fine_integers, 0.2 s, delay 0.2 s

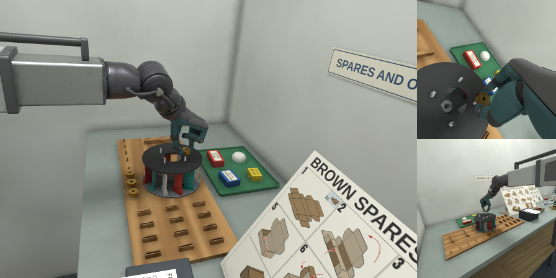R 751 -17 980, 1 0 -100, 98 21 1, 4, tips 15 29 122, 15 65 123, 7 33 70, -7 29 64, -17 31 57. Base. Camera 439 -605 1335, 49 76 -43, 86 -50 9
75126,-1692,98038,19690,24416,71,448,1538,2918,12175,1536,6473,12256,692,3259,6973,-749,2911,6387,-1709,3089,5669,0,0,0

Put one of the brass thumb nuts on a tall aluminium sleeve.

75113,-1676,97702,19693,24370,60,0,1608,3874,11875,1642,5461,12056,686,3222,7007,-771,2932,6245,-1659,3087,5735,3,-1,0
